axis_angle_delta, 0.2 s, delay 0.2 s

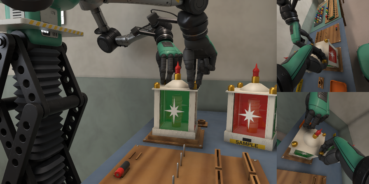R 475 25 973, 0 -1 -100, 19 98 -1, 10, tips 16 35 124, 24 59 125, 6 60 124, -9 40 60, -20 39 54. L 372 131 973, 0 1 -100, -46 89 1, 10, tips 14 -34 124, 24 -59 125, 6 -58 125, -10 -40 60, -21 -39 55. Base. Camera 523 -604 1028, -31 94 -13, 95 31 0

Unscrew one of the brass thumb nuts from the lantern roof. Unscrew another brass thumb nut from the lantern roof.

right position: 0.1 0.1 0.0; rotation: 0.01 0.00 1.00 46.0; gripper: 0.0; thumb: -0.1 1.2 -0.4; index: -0.1 -0.6 -0.2; middle: -0.1 -0.5 -0.2; ring: -0.1 0.1 -0.4; little: 0.0 0.1 -0.2
left position: 0.0 -0.1 0.2; rotation: -0.01 -0.02 1.00 45.6; gripper: 0.0; thumb: 0.2 -1.4 -0.4; index: -0.1 0.7 -0.2; middle: 0.0 0.6 -0.2; ring: 0.0 -0.1 -0.3; little: 0.0 -0.1 -0.2
base: 0.0 0.0 0.0
